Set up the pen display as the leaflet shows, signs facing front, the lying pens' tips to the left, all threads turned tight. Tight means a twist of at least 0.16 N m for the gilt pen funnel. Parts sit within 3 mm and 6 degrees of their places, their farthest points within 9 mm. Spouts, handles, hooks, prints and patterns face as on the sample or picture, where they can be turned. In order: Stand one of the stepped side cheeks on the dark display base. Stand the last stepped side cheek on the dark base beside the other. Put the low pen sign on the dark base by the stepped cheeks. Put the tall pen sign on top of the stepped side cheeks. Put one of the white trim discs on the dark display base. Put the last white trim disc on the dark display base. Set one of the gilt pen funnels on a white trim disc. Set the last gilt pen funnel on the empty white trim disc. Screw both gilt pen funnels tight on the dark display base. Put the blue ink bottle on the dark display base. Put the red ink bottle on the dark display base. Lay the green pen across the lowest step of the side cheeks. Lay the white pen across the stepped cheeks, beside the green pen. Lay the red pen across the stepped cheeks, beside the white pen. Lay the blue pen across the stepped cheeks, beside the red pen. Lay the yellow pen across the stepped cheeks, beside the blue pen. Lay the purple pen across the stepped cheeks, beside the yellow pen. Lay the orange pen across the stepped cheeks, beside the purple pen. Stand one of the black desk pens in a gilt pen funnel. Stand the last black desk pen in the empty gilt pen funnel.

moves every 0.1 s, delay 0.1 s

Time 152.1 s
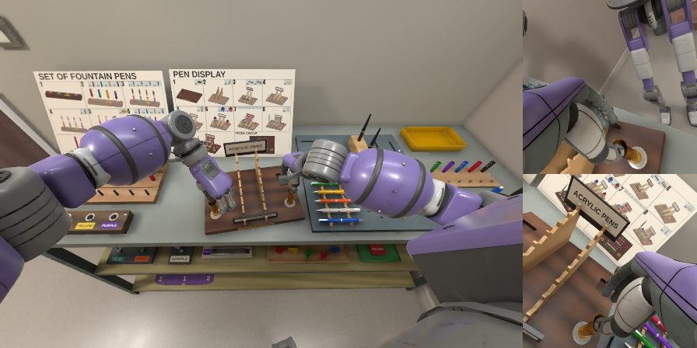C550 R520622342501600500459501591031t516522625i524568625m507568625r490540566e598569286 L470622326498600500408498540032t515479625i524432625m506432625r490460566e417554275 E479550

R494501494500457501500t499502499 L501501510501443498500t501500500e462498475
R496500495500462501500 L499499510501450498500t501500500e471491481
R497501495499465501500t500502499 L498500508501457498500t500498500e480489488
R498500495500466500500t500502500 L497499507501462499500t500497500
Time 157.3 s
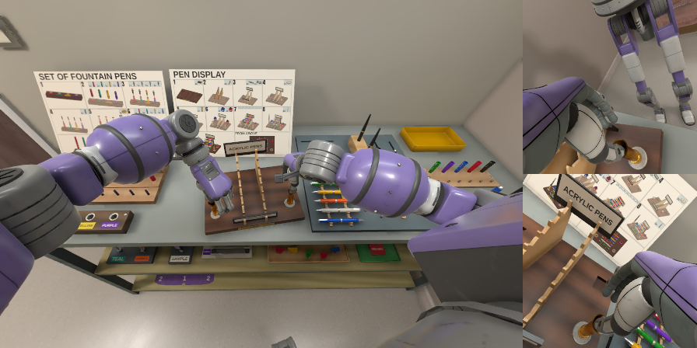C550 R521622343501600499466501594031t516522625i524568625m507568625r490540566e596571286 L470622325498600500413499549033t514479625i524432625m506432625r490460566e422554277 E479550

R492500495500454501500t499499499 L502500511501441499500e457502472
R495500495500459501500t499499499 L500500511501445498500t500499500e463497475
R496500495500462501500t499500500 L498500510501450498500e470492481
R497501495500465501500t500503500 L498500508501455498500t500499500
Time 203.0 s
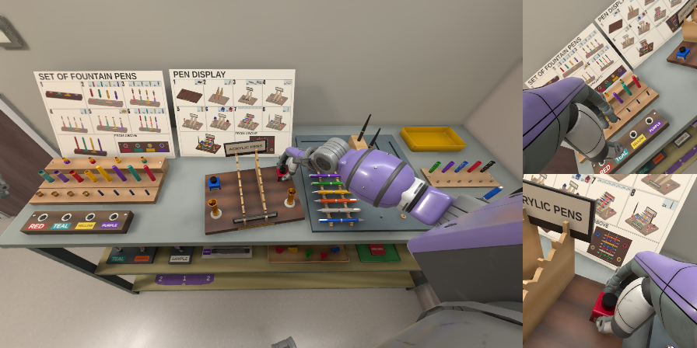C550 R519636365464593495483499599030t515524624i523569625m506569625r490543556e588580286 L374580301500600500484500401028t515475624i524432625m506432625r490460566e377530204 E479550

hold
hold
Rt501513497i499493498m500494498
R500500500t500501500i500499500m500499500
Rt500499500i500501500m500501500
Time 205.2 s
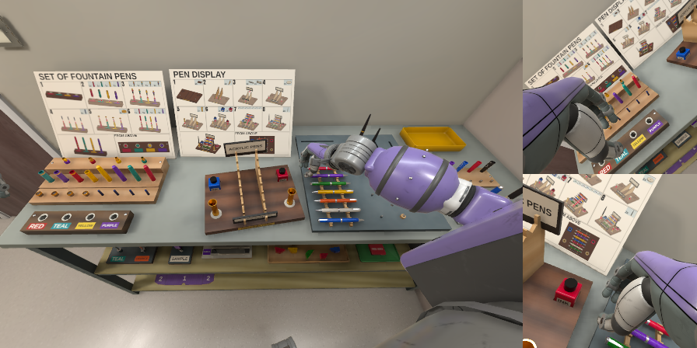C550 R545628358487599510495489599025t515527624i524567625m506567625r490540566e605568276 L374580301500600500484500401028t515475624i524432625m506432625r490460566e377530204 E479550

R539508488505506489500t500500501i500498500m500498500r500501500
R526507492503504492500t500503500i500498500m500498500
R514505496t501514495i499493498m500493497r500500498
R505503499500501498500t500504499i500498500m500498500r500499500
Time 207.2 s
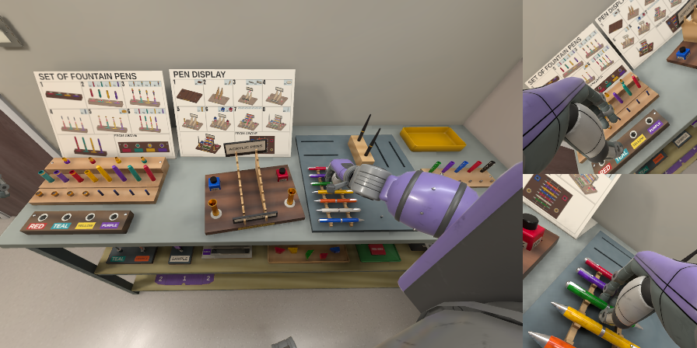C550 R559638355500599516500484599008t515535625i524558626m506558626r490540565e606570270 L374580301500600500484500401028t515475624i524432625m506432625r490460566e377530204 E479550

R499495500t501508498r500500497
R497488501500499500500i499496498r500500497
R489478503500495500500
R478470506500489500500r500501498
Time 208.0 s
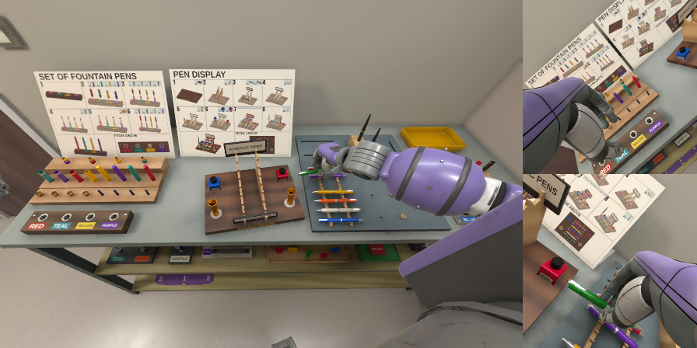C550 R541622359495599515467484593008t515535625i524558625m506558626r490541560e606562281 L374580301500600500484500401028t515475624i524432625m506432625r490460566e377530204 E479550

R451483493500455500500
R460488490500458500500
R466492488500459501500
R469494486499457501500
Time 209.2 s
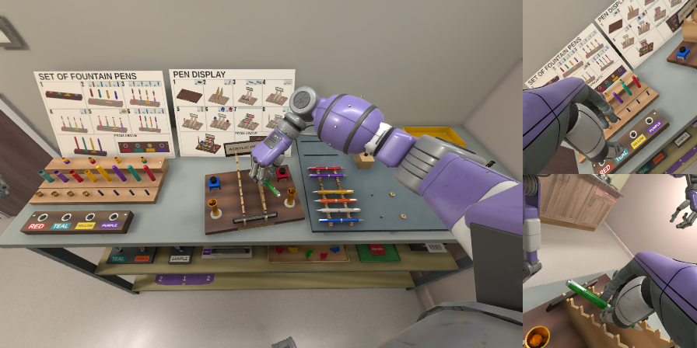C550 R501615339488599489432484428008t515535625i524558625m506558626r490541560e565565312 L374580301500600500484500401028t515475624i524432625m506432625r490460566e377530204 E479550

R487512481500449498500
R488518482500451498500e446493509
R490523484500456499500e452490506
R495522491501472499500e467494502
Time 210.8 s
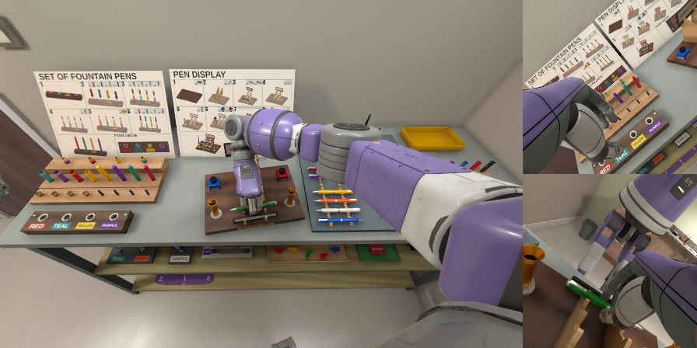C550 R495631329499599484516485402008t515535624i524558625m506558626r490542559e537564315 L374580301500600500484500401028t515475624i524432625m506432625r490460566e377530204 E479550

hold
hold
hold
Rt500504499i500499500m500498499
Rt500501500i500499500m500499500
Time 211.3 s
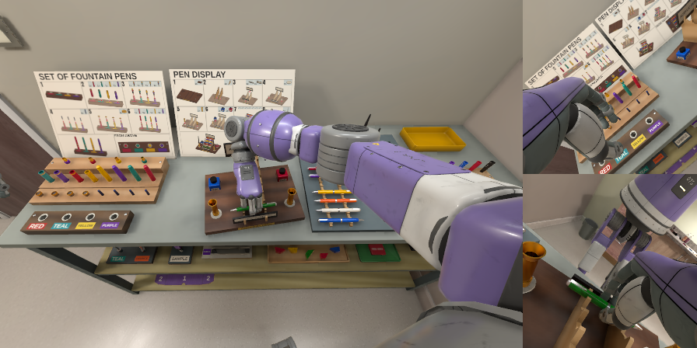C550 R495632329499599484516485402008t515535624i524559625m506558626r490542559e537564315 L374580301500600500484500401028t515475624i524432625m506432625r490460566e377530204 E479550

Rt500499500i500501500m500501500
Rt500498500i500502500m500502500
Rt500498500i500503500m500503500
Rt500498500
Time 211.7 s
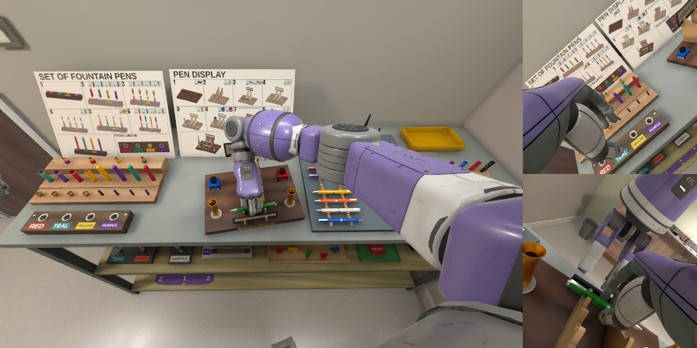C550 R495632329499599484516485402013t514533625i524561626m506561626r490542559e537564315 L374580301500600500484500401028t515475624i524432625m506432625r490460566e377530204 E479550

Rm500502500r500500501
Rr500499503
R500497500i499500500r500499505
R500491500r500499505
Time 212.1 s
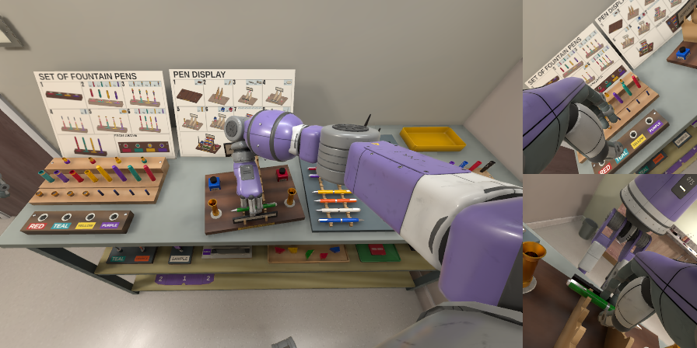C550 R495631329499599484516485402015t514532625i524562626m506563626r490541563e537564315 L374580301500600500484500401028t515475624i524432625m506432625r490460566e377530204 E479550

R503483501t501497500i500502500m500502499r500499504
R507476501500501500500i500502500
R519475501500502500500e531484509
R537477501501503500500e547481507
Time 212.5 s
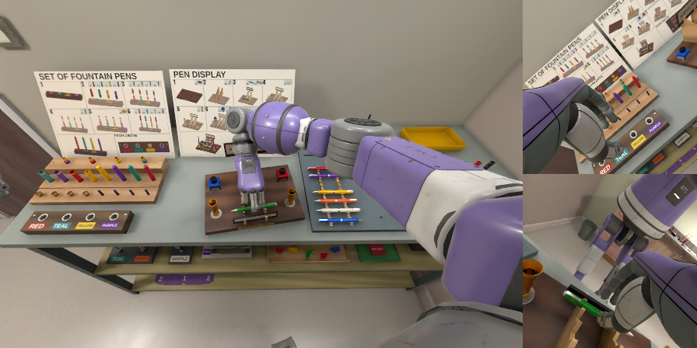C550 R498622330499599485515485402020t515529625i524564626m506564625r490540566e545560317 L374580301500600500484500401028t515475624i524432625m506432625r490460566e377530204 E479550

R552484501502503499500e557486500
R560491501503504499500e559490493
R561501500502504499500e555493488
R560505501502504500500e549493485
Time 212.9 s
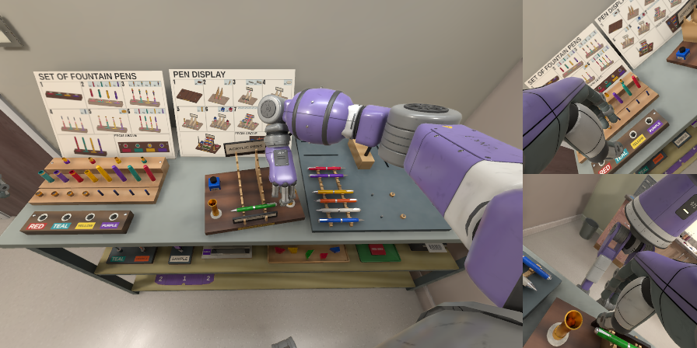C550 R522618330499599489509489401020t515529625i524564626m506565625r490540566e569555315 L374580301500600500484500401028t515475624i524432625m506432625r490460566e377530204 E479550

R559510501502504500500e544494483
R560514501503504499500e540494482
R555518501503504499500e532496483
R549520501502503499500e524498485
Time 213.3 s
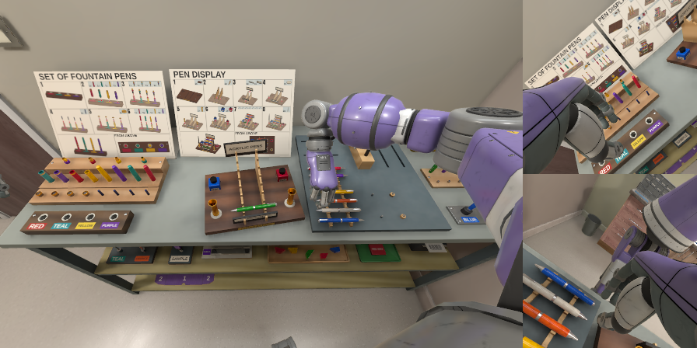C550 R546624330499600493503493400020t515529625i524564626m506565625r490540566e586552308 L374580301500600500484500401028t515475624i524432625m506432625r490460566e377530204 E479550

R539519501502502499500
R525516500501502499500
R513510500
R504504501
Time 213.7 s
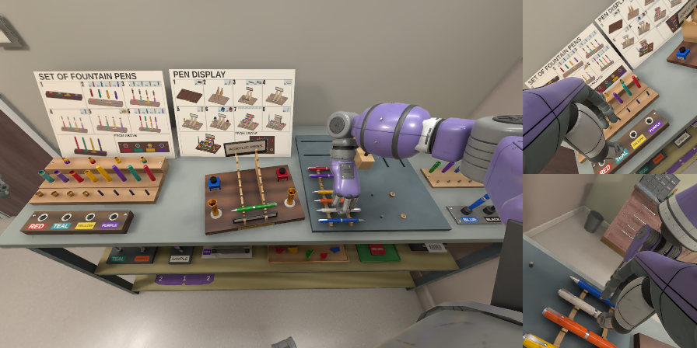C550 R559630330500600495500495400020t515529625i524564626m506565625r490540566e591553304 L374580301500600500484500401028t515475624i524432625m506432625r490460566e377530204 E479550

hold
hold
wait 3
R499500500
hold
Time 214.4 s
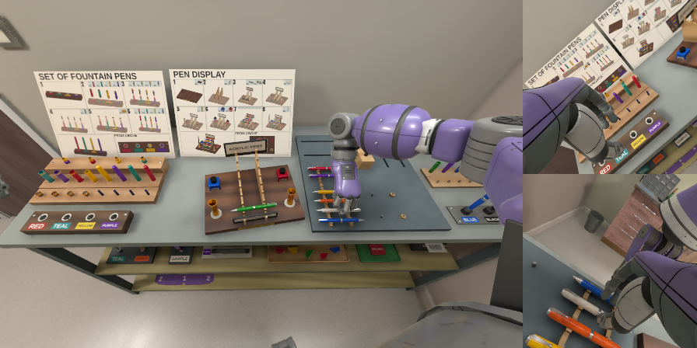C550 R559631331500600495500495400020t515529625i524564626m506565625r490540566e590553304 L374580301500600500484500401028t515475624i524432625m506432625r490460566e377530204 E479550

hold
hold
R500508499
R500515498
R500518498
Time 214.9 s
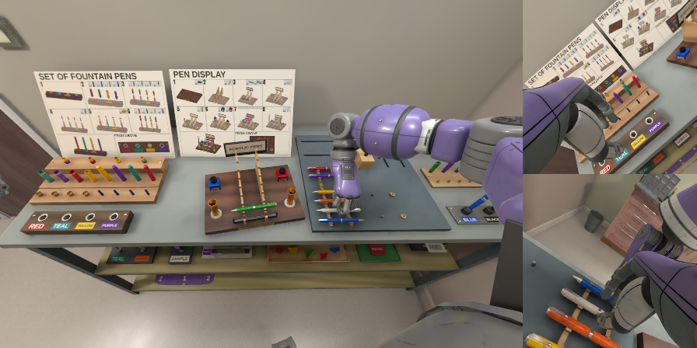C550 R559633330500600495500495400020t515529625i524564626m506565625r490540566e589554304 L374580301500600500484500401028t515475624i524432625m506432625r490460566e377530204 E479550

R500516499t500504500i500496500m500498500
R500511499t500506500i500494500m500495500
Rt500506500i500494500
Rt500505500i500494500m500496501
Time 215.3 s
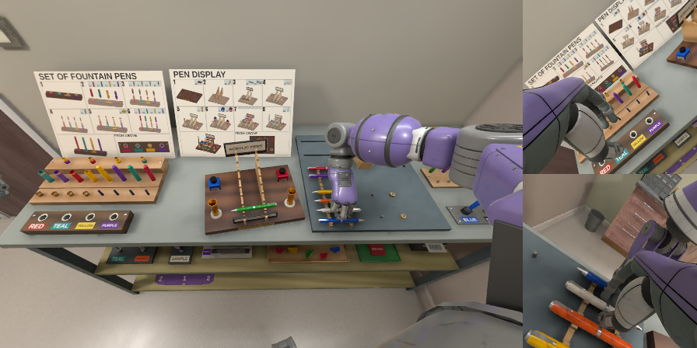C550 R559638330500600495500495400012t515533625i524560626m506560624r490540566e588556305 L374580301500600500484500401028t515475624i524432625m506432625r490460566e377530204 E479550

Rt499500500i500494500m500497501
Rt500504499i499497499m500501500
R501500500t500507497m500500499r500500497
R500495500m500501499
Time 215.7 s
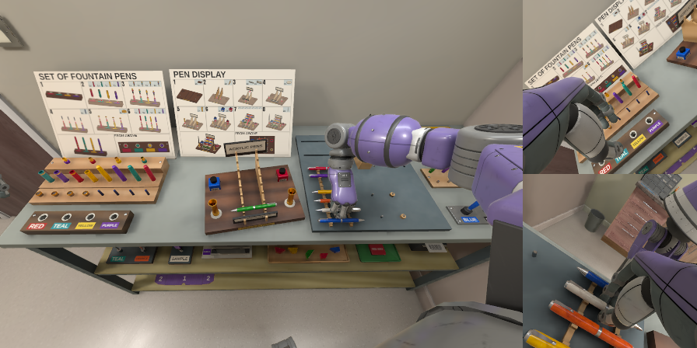C550 R559638330500600495500495400009t515533625i524557626m506557625r490540566e588556305 L374580301500600500484500401028t515475624i524432625m506432625r490460566e377530204 E479550

R497487500t501507498r500500497
R486474501501499500500t501505499i500496499m500499500r500500497
R473465502500498500500
R456464503500497500500m500497499r500501498e485491514
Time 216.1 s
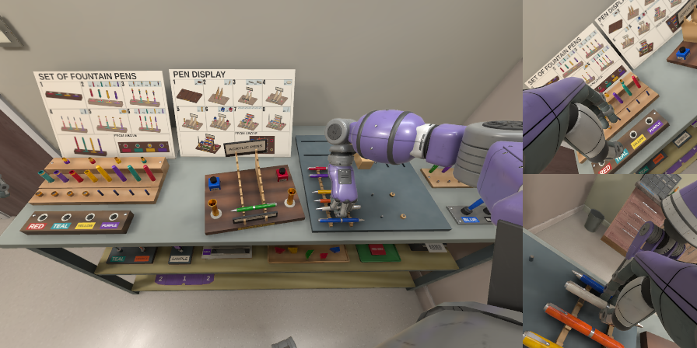C550 R555630330500600496501496400009t515535624i524558626m506560625r490540561e589553305 L374580301500600500484500401028t515475624i524432625m506432625r490460566e377530204 E479550

R444470504500496500500
R437478505500496500500
R434485505500495500500r500501499
R432493505500495500500
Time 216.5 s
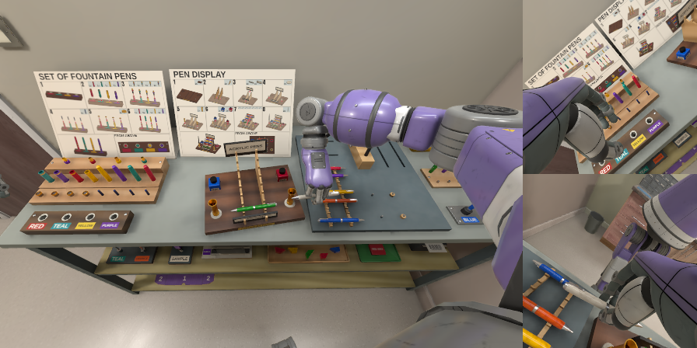C550 R531619332500600495507495400008t515535624i524557626m507559625r490541560e573554314 L374580301500600500484500401028t515475624i524432625m506432625r490460566e377530204 E479550

R434500504500496500500e441505516
R437507504500496500500
R441512504500496501500
R457515502500497501500
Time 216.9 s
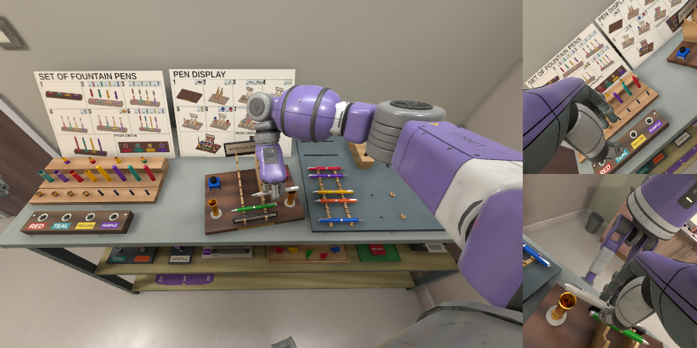C550 R503620334501600495513495401008t515535624i524557626m507559625r490542559e547557319 L374580301500600500484500401028t515475624i524432625m506432625r490460566e377530204 E479550

R476513501501498500500
R490509501501499500500
hold
hold
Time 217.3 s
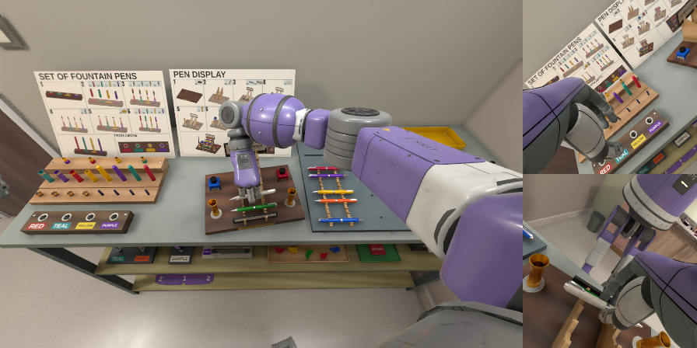C550 R494624335501600495516495401008t515535624i524557626m507559625r490542559e539558318 L374580301500600500484500401028t515475624i524432625m506432625r490460566e377530204 E479550

hold
R500503500500503501500
R500507500500505501500
R500508500500504500500
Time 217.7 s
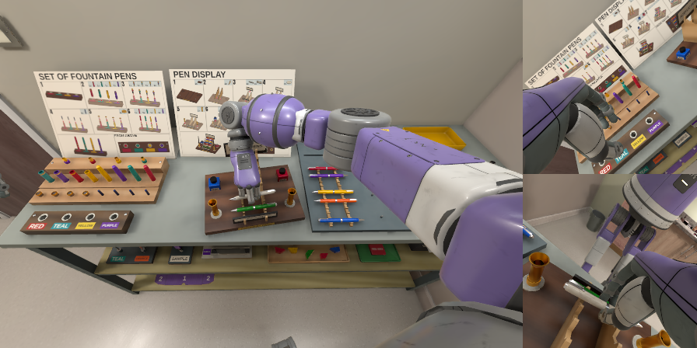C550 R494625335500600495512495401008t515535624i524557626m507559625r490542559e540559317 L374580301500600500484500401028t515475624i524432625m506432625r490460566e377530204 E479550

R500507499500502500500
R499506499t502505499
R500505500
R500503500
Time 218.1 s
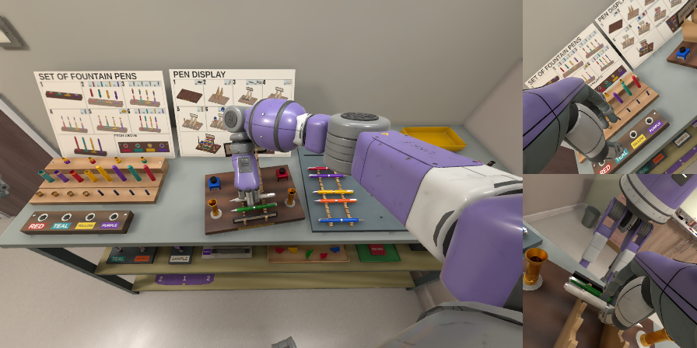C550 R493628334500600495510495401009t515535625i524557626m507559625r490542559e539560317 L374580301500600500484500401028t515475624i524432625m506432625r490460566e377530204 E479550

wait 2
R500500500
hold
R500498500
R500496500
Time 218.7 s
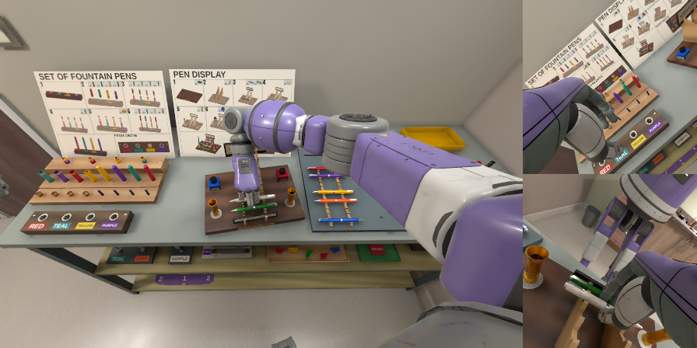C550 R494628334500600495510495401009t516534625i524557626m507559625r490542559e539560317 L374580301500600500484500401028t515475624i524432625m506432625r490460566e377530204 E479550

R499496500
R498498500
R497500500
R498501500
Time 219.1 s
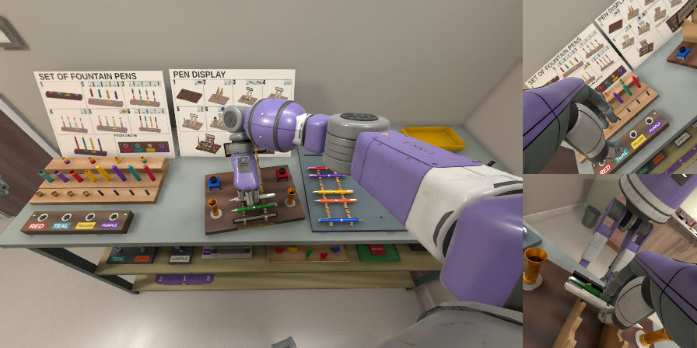C550 R493627334500600495510495401009t516534625i524557626m507559625r490542559e539560317 L374580301500600500484500401028t515475624i524432625m506432625r490460566e377530204 E479550

R499503500
R500504500
R500503499
hold
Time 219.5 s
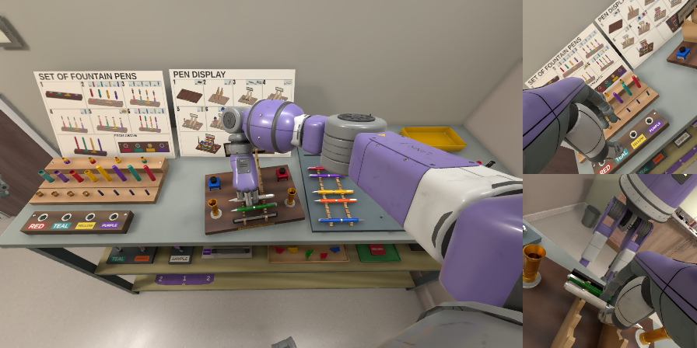C550 R493628334500600495510495401009t516534625i524557626m507559625r490542559e538560317 L374580301500600500484500401028t515475624i524432625m506432625r490460566e377530204 E479550

R500500500
hold
Rt501504499i499497499
Rt500501500i500499500m500499500
Rt500499500i500501500m500501500
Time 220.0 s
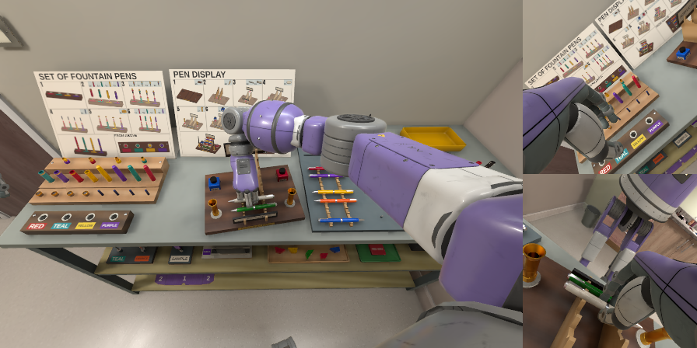C550 R493629334500600495510495401009t516534625i524557626m507559625r490542559e538560317 L374580301500600500484500401028t515475624i524432625m506432625r490460566e377530204 E479550

Rt500499500i500501500m500502500
Rt500498500i500502500m500503500
Rt500498500i500503500m500503500
Rm500501500
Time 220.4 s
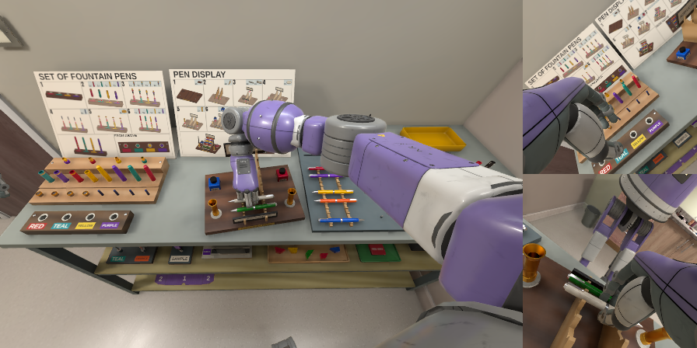C550 R493628334500600495510495401013t515532625i524559626m507561625r490542559e538560317 L374580301500600500484500401028t515475624i524432625m506432625r490460566e377530204 E479550

Ri500503499r500499503
R500499500r500499505
R500493500i500501500r500499505
R501487501500502500500t500498499i499502500m500502500r500499504
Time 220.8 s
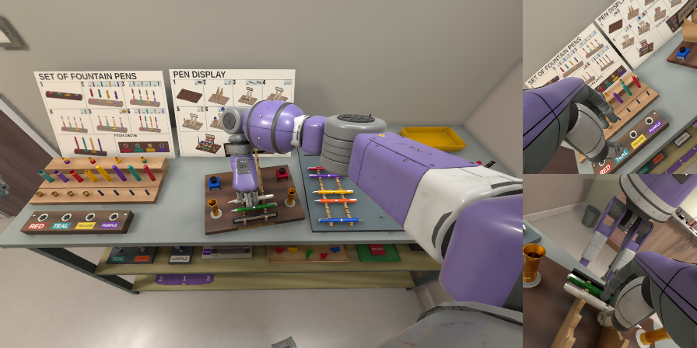C550 R493628334500600495510495401016t515531625i524562625m507562625r490541563e539560317 L374580301500600500484500401028t515475624i524432625m506432625r490460566e377530204 E479550

R506482504500509500500t500498500m500503501
R513481508500518500500e529491505
R524486513500532501500i500501500e546493501
R532493517499544501500e559498494
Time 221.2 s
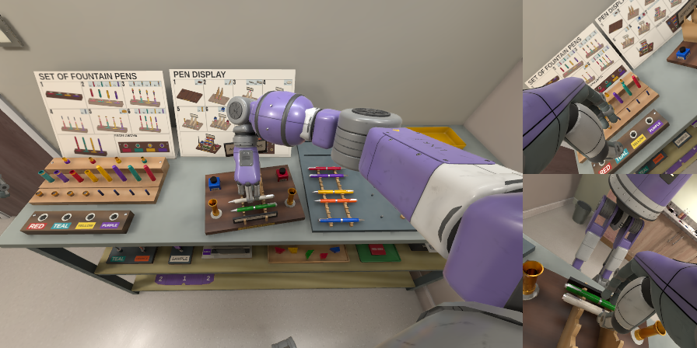C550 R496621337499600496492496400020t515529625i523564625m507564626r490540566e551557318 L375580301500600500484500401028t515475624i524432625m506432625r490460566e377530204 E479550

R537498520499550501500e564500488
R537502520499552501500
R536502520500552501500
R536503520500550501500
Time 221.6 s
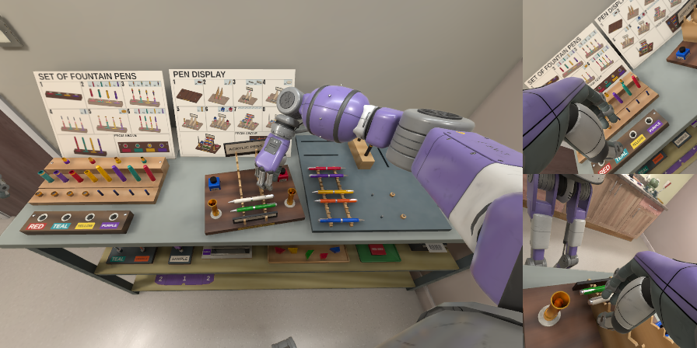C550 R511620345496600497428495431020t515529625i523564625m507564626r490540566e577557311 L375580301500600500484500401028t515475624i524432625m506432625r490460566e377530204 E479550

R537505521500551501500
R536507521500552501500e546487472
R536507520500551500500
R534508519500549500500
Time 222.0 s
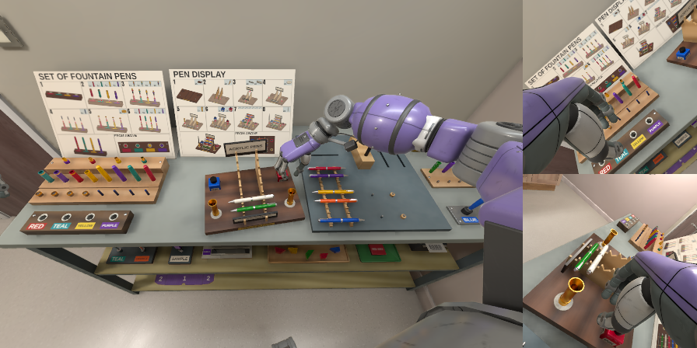C550 R526622354495600501400495499020t515529625i523564625m507564626r490540566e596552300 L374580301500600500484500401028t515475624i524432625m506432625r490460566e377530204 E479550

R531508517500545501500
R527508515500540501500
R524507514500535500500
R522507513500533500500
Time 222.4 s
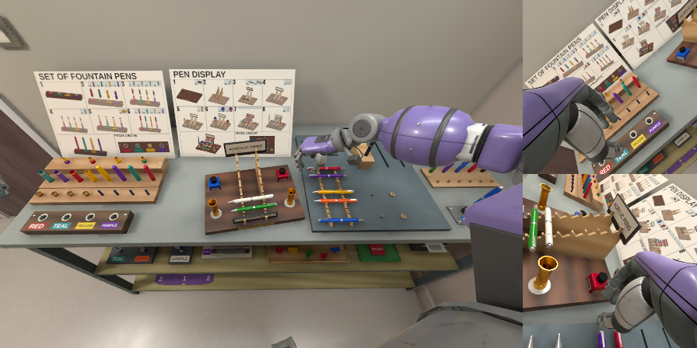C550 R540625361496600503419495559020t515529625i523564625m507564626r490540566e604548294 L374580301500600500484500401028t515475624i524432625m506432625r490460566e377530204 E479550

R522506513500533501500e505505491
R523507513500534501500e503515489
R527509516500540500500e500520490
R530510518500543500500
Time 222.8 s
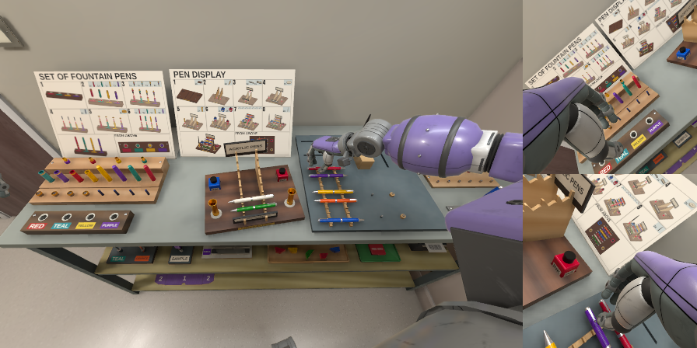C550 R549628367497600504457495590020t515529625i523564625m507564626r490540566e605552290 L374580301500600500484500401028t515475624i524432625m506432625r490460566e377530204 E479550

R524507516501535500500
R516504510501523499500
R508503505500512499500
hold
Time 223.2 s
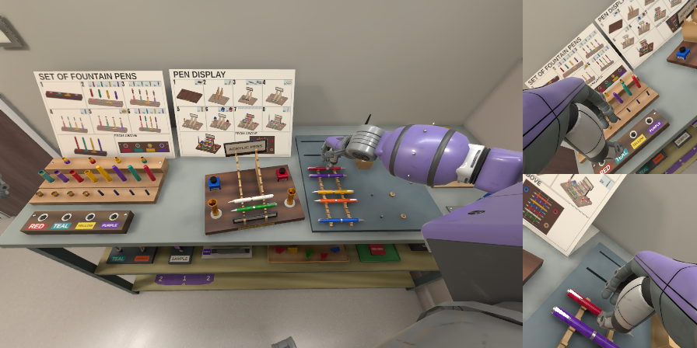C550 R558631372499600506499494600020t515529625i523564625m507564626r490540566e603557290 L374580301500600500484500401028t515475624i524432625m506432625r490460566e377530204 E479550

hold
hold
R501507502495500500500
R501514505490501500500
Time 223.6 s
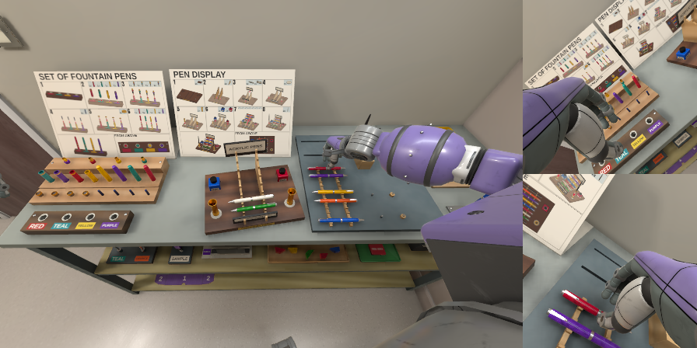C550 R559632372500600503500497600020t515529625i523564625m507564626r490540566e602558290 L374580301500600500484500401028t515475624i524432625m506432625r490460566e377530204 E479550

R500518504491501500500
R499517501t500504500i500497500m500496500
R500511499t500507500i500495500m500494500
Ri500495500m500494500
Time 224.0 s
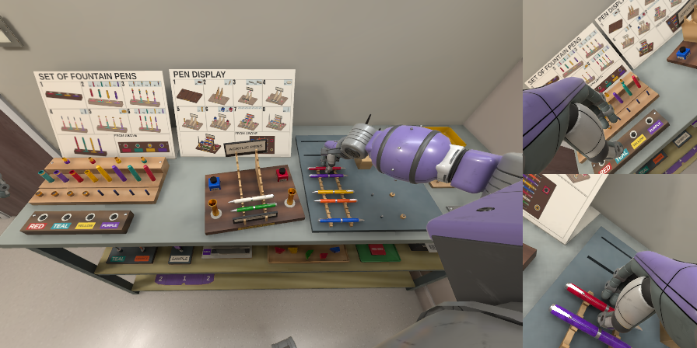C550 R559638373500600495501505600012t515534625i523561625m507560626r490540566e598561293 L374580301500600500484500401028t515475624i524432625m506432625r490460566e377530204 E479550

Rt500506500i500495500m500494500
Rt500501499i500495500m500499499
hold
Rt500507498i500498499m499496498
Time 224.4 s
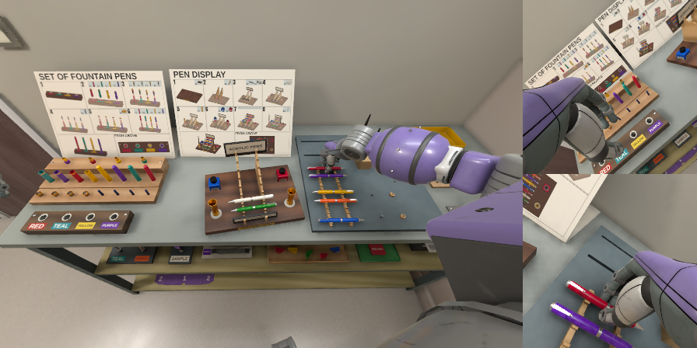C550 R559638373500600495501505600010t515534625i524558626m507559625r490540566e598561293 L374580301500600500484500401028t515475624i524432625m506432625r490460566e377530204 E479550

Rt501510498m499495499r500500497
R500499500
R499494500500499500500t500508498i499497499r500500497
R498488499500497500500m500495498r500500497
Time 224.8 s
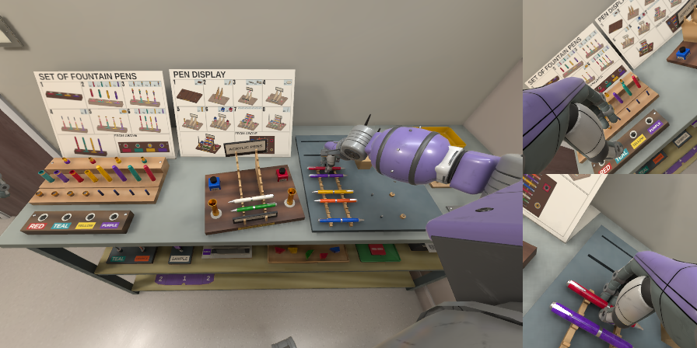C550 R558637373500600495500505600008t515536625i524559626m506558626r490540563e599561293 L374580301500600500484500401028t515475624i524432625m506432625r490460566e377530204 E479550

R492478496500487499500
R484471492500476499500
R475470487499464500500r500501498
R469473484499455500500
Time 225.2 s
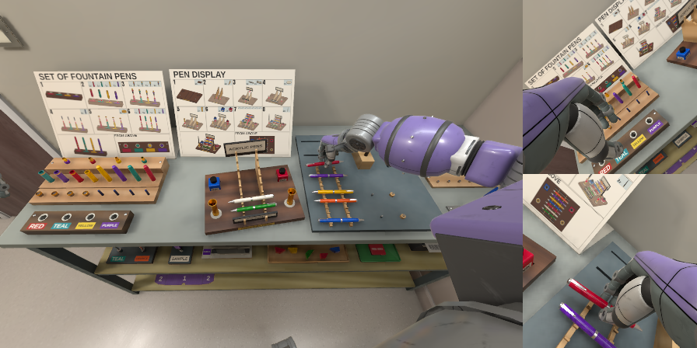C550 R552627369502600495468505595008t515536625i524559626m506558626r490540560e602554292 L374580301500600500484500401028t515475624i524432625m506432625r490460566e377530204 E479550

R467478483500451500500
R466481483500450500500
R465484483500449500500
R464486483499449500500
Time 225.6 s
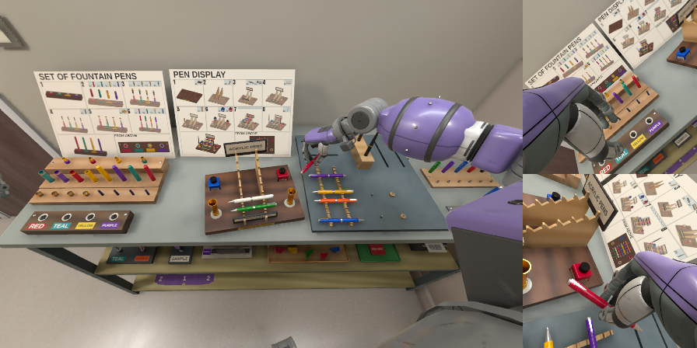C550 R538618362506600498414506550008t515536625i524559626m506558626r490541559e600552296 L374580301500600500484500401028t515475624i524432625m506432625r490460566e377530204 E479550

R463488482499448500500
R463489482499447500500
R464492482499448500500
R464494482499448500500e455505528
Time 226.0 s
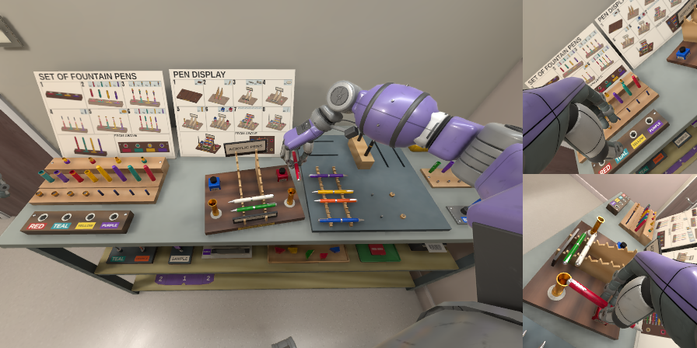C550 R523614355505600502403506477008t515536625i524559626m506558626r490541559e586557305 L374580301500600500484500401028t515475624i524432625m506432625r490460566e377530204 E479550

R464496482499447500500e451502527
R464498483500447499500e447501524
R464501482500448499500e443500520
R464503482500448499500
